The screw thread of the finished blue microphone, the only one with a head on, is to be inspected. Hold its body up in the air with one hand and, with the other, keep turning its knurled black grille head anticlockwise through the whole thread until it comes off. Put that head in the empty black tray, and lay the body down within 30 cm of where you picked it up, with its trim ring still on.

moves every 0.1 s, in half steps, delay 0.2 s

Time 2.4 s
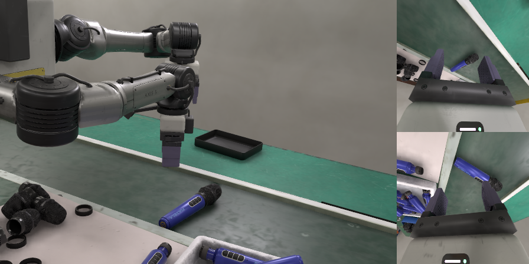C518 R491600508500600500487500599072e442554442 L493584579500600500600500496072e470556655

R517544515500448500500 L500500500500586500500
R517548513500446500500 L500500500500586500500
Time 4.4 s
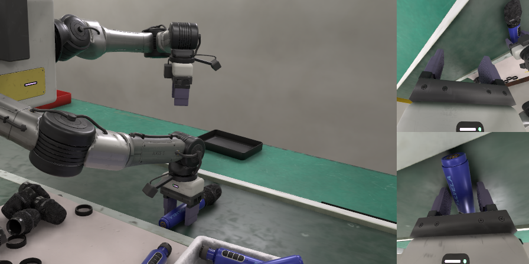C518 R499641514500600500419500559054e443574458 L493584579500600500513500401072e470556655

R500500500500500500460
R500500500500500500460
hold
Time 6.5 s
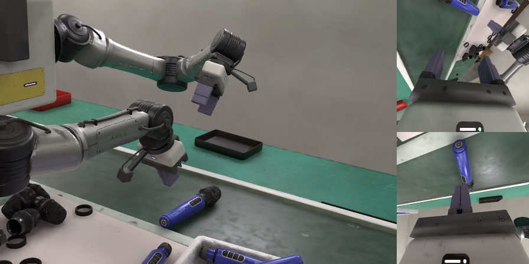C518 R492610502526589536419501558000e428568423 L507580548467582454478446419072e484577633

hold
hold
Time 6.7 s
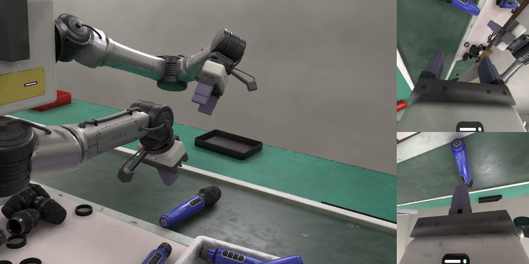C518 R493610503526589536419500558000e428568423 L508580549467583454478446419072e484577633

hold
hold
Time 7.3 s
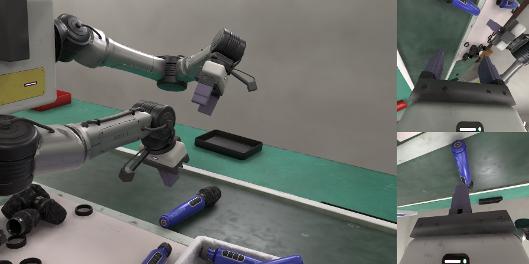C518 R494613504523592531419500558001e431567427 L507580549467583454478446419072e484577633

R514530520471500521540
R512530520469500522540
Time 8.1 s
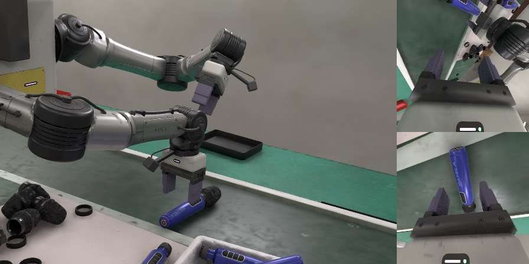C518 R499626511497600496418500557066e445565455 L508580549467583455478446419072e484576633

R498548500
R500550500e498522513
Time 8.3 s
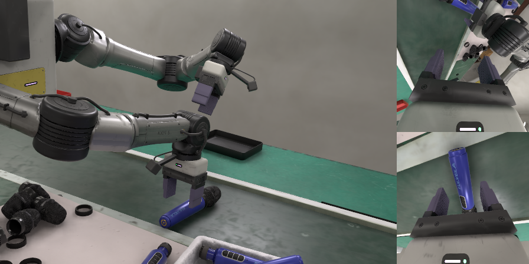C518 R499630511496600494418500557066e445567457 L508580549467583455478446419072e484576633

R500542500
R500528500
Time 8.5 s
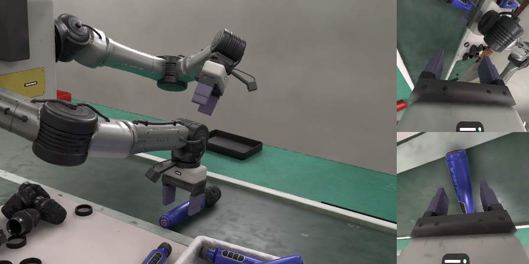C518 R499636511496600494418500557066e444570458 L507580549467583455478446419072e484577633

R500516498
hold
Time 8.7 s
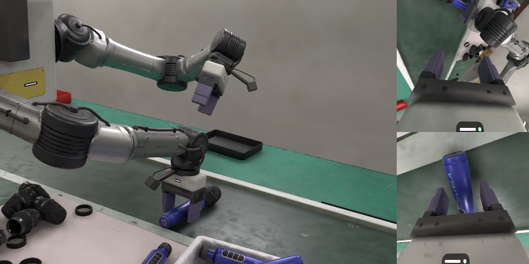C518 R499638511496600494418500557066e444571458 L508580549467583455478446419072e484577633

R500500500
R500498502500500500460
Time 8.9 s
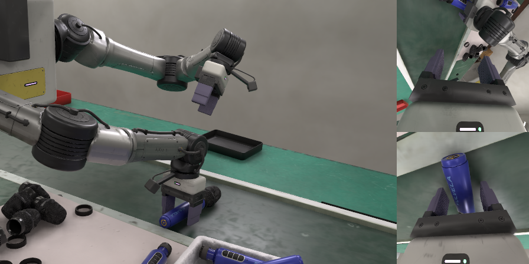C518 R499640511496600494418500557066e444572459 L508580549467583455478446419072e484577633

R500498500500500500460
R500500500500500500460
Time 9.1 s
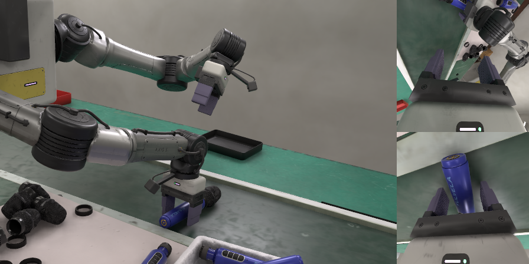C518 R499639511496600494418500557066e444572459 L508580549467583455478446419072e484577633

R500500500500500500460
R500500500500500500460
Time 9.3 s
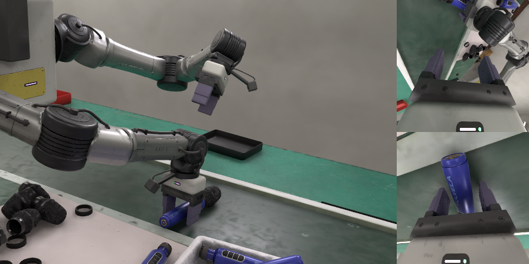C518 R499639511496600494418500557053e444572459 L508580549467583455478446419072e484577633

R500500500500500500460
R500500500500500500463
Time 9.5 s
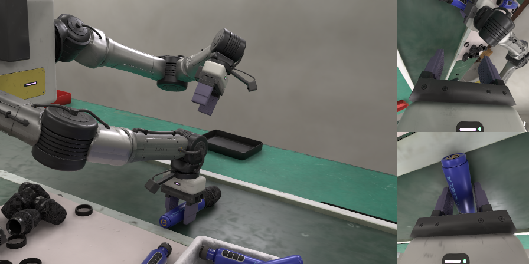C518 R499639511496600494418500557040e444572459 L508580549467583454478446419072e484577633

hold
hold
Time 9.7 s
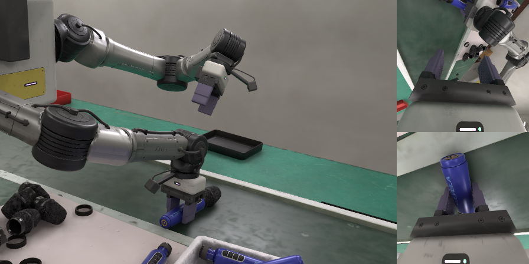C518 R499639511496600494418500557036e444572459 L508580549467583455478446419072e484577633

hold
R500476500 L506500485494504501500
R500450498502500500500 L509500468486508502500
R499424494514500489500 L513498455478512504500
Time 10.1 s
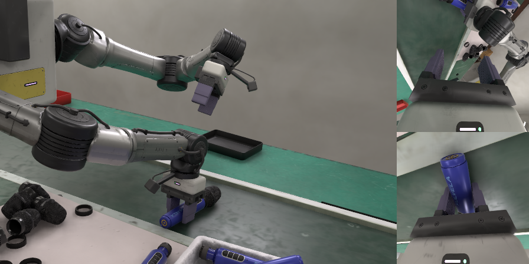C518 R498638511496600494418500557036e444571458 L508580548466582454477445419072e485577632

R496412489529502479500 L514498451472514505500
R489412482540502473500e463478391 L511500445469514507500
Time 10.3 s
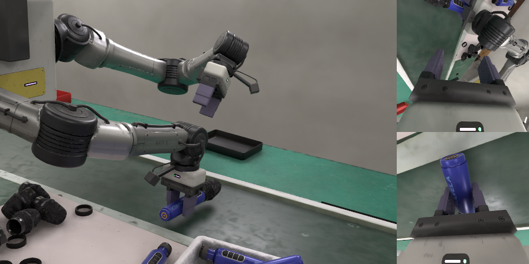C518 R498630511499600498418500557036e444568454 L509580544463578449475439425072e486580629

R483420472544502470500e450490387 L507504444467514508500
R475434462542502471500e436502385 L505504448468512505500
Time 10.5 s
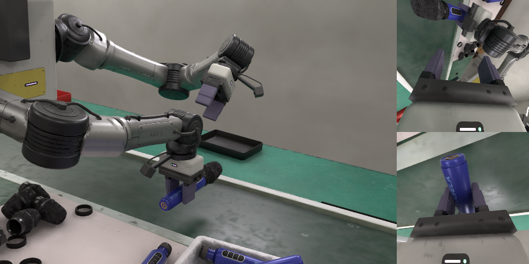C518 R498623510506600507418501558036e442567448 L510579540460573445473433431072e487581626

R470446456538500473500 L502506455472510503500
R471464458531500480500 L498508464478508502500
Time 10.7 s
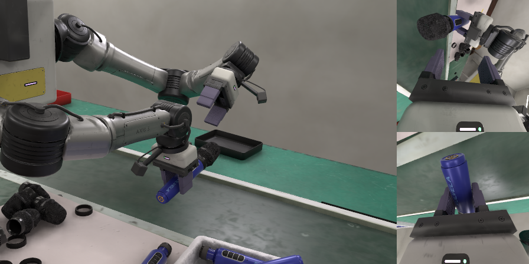C518 R495614505520595526419501558036e434565431 L511580533454563437471423444072e487587620

R476480466520500486500 L495510472484506501500
R486492480 L498506486
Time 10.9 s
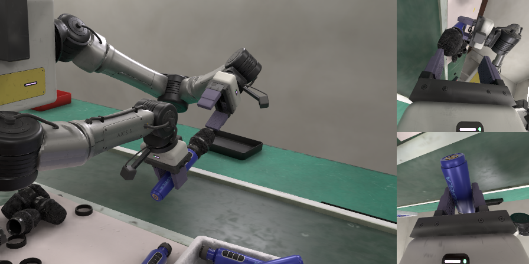C518 R492609501527589537419500558036e427567421 L511581529452557433470418451072e487590616

R495496495504500497500
R502498502
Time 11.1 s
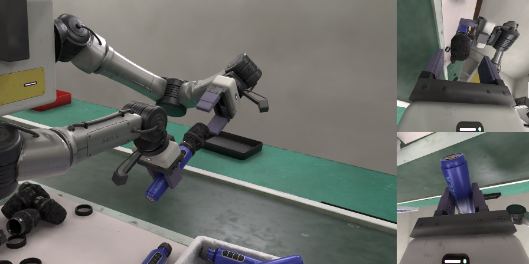C518 R490609498529587540419501558036e424568418 L511582527451555432469416455072e487592615

R502500502
hold
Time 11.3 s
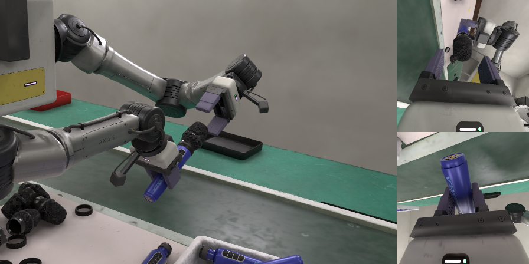C518 R490608498530587540419500558036e423568417 L511581527451555432469416455072e487592615

hold
L490510488495506493494
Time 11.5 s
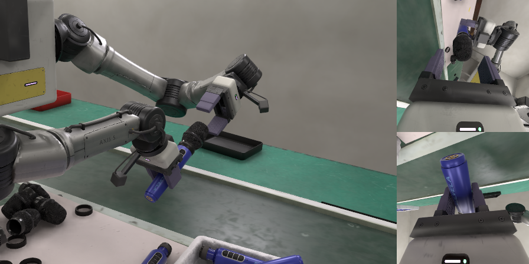C518 R490608498529587540419500558036e423568418 L511581527451555432469416455072e487592615

L481520475490510488500
L474526466487514482500
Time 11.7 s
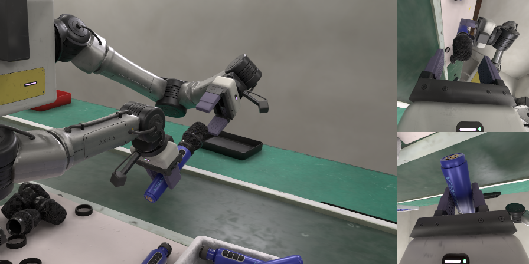C518 R490608498530587540419500558036e423568418 L510582526451555432467416456072e487593615

L474526466484516478500
L476526468484516480500
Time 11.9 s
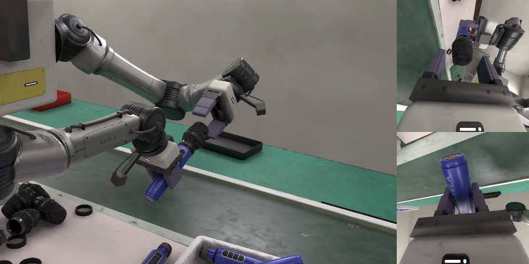C518 R490609498529587540419500558036e423568418 L508585522451555432460417462066e486595613

L479524471487514482500
L482520477489512486500
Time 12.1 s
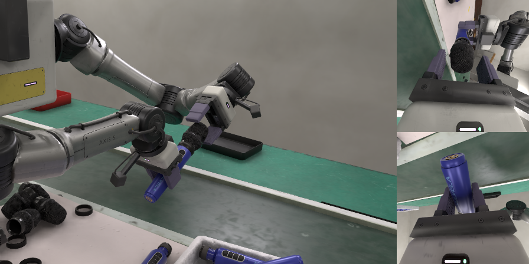C518 R490609498529587540419500558036e423568418 L506587520452555432453418468066e485596612

L485516482492508489500
L492508489
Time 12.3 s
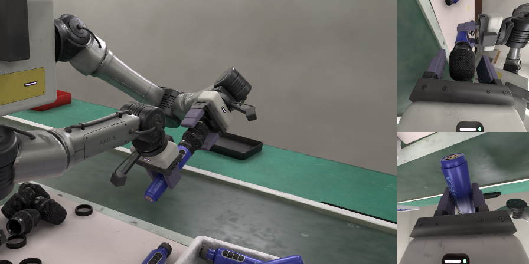C518 R490609498529587540419500558036e423568418 L503590516451555432445420475066e484600609

L497502496500502498500
hold
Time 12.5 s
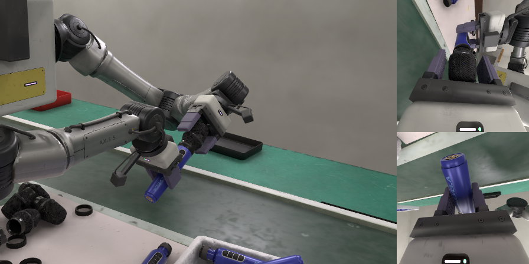C518 R490609498529587540419500558036e423568418 L502591515452555432443421477066e483601608

L502500500500500500479
hold
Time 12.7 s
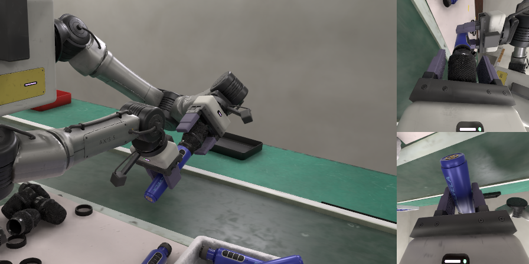C518 R490609498529587540419500558036e423568418 L502591515451555432443421477066e484601608

L500500500
hold
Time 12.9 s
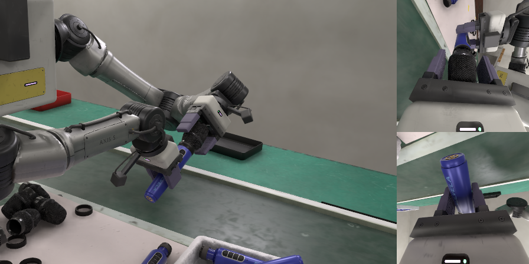C518 R490609498529587540419500558036e423568418 L502591515451555432443421477066e484601608

hold
hold
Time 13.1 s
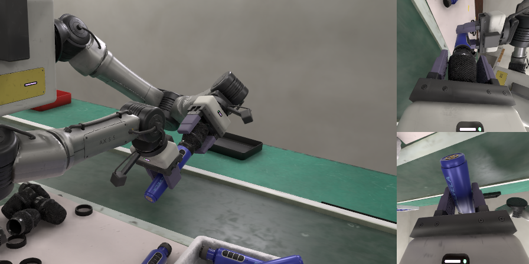C518 R490608498529587540419500558036e423568418 L502591515451555432443421477054e484601608

L500500500503496506500
L500500500522476531500
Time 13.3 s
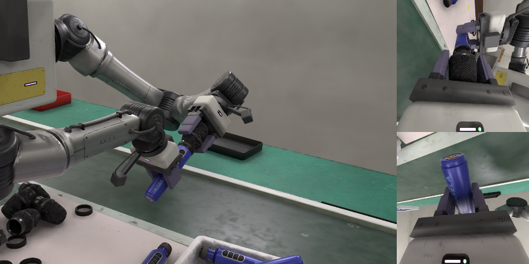C518 R490608498530587540419500558036e423568418 L502591515452555432443421477053e484601608

L500500500543452560500
L500500500555440574500
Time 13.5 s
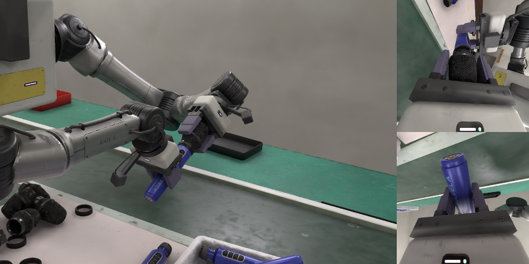C518 R490608498529587541419500558036e423568418 L502591515451555432446420474053e484601608

L500500500556440576500
L500498500556440576500e511478514
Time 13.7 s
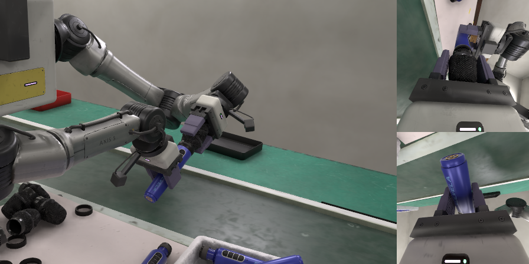C518 R490608498529587541419500558036e423568418 L502591515452555432474416452053e484600609

L500498500556440576500
L500500500556438576500
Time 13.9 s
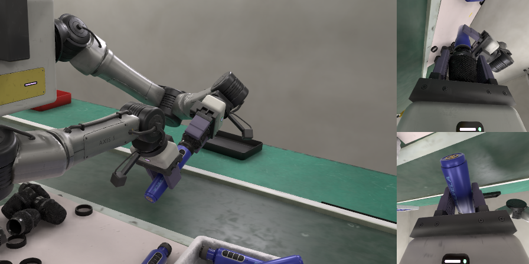C518 R490608498530586541419500558036e423569417 L502591515451555432518430431053e485597611

L500500500556440576500
L500500500556440576500
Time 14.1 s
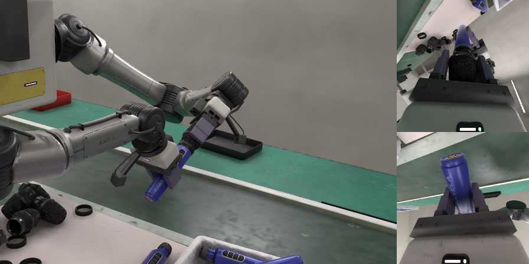C518 R490608498530586541419500559036e423569417 L502591515451554432550454427053e486595613

L500500500555440574500
L500500500556440576500
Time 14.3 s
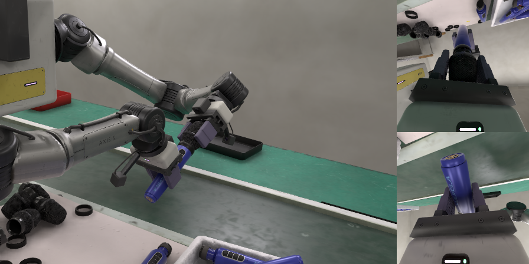C518 R490608498530586541419500559036e423569417 L502591515451554432574485435053e487593614

L500498500556440576500
L500498500556440576500
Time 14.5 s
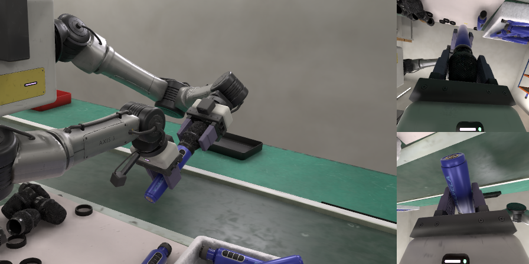C518 R490608498530586541419500559036e423569417 L502591515452555432587518453053e487591615

L500500500554440576500e510476510
L500500500554440576500
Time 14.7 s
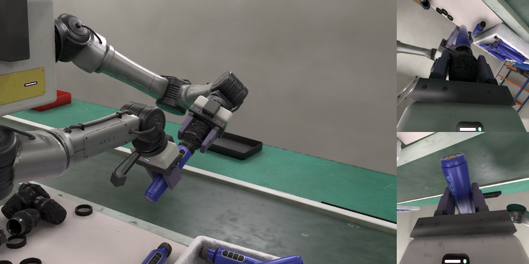C518 R490608498530586541419500559036e423569417 L502591515452555432585548479053e488589616

L500500502554440576500
L502498500554440576500
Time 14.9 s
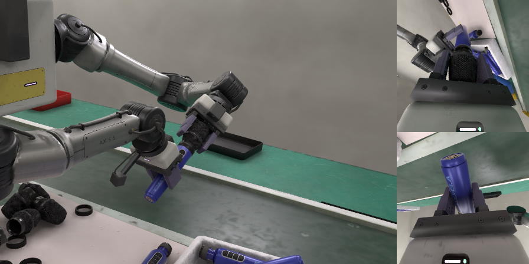C518 R490609498529587540419500559036e423569417 L502591515452555432570571508053e489587617

L502500500554440576500
L502498500556438576500
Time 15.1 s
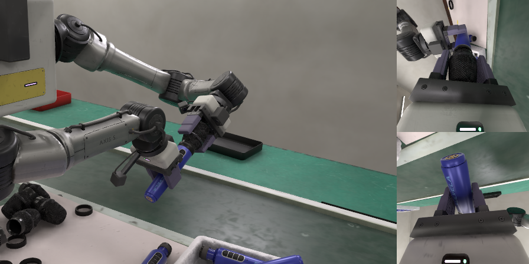C518 R490609498529587540419500559036e424568418 L502591515452555432543583536053e490585618

L500500500556438576500
L500500500556438576500e508474509
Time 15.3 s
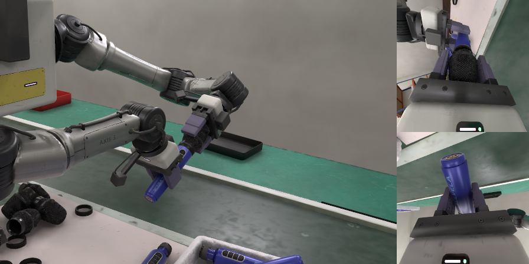C518 R490608498529587540419500559036e424569418 L502591515451555432510581558053e490583619

L502500500554438576500
L502500500555440574500
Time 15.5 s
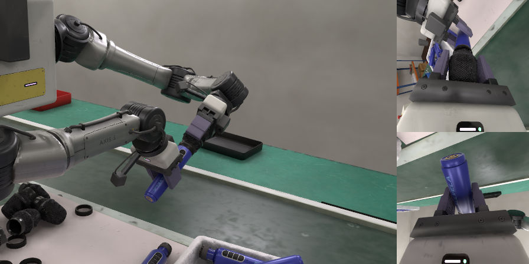C518 R490609498529587540419500559036e424569418 L502591515451555432474565571053e491580620

L502500500555440574500
L500500500556438576500
